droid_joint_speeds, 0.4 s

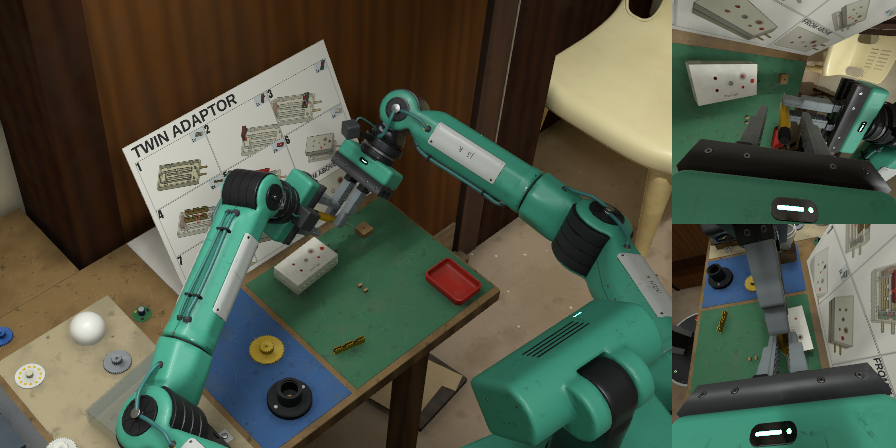R joints 79 16 -67 45 -65 88 -79, 753 -48 112, -22 70 -68, 95 30 0, 13. L joints 72 18 -58 74 83 -70 63, 744 -18 135, 20 -65 -73, 22 -70 68, 45. Torso joints 530. Camera -382 518 1493, 60 -30 -74, -43 -90 2

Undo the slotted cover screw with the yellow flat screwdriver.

[0.00, 0.00, 0.00, 0.00, 0.00, 0.00, 0.00, 1.00, 0.00, 0.00, 0.00, 0.01, 0.00, -0.01, 0.01, 1.00, 0.000]
